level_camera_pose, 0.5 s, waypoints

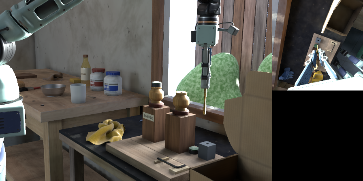R 227 175 1063, 0 100 0, -32 0 -95, 11. Base. Camera 1260, 0 19 98, 100 -1 0
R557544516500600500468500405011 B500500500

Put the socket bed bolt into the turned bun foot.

R542524531500600500482500402000
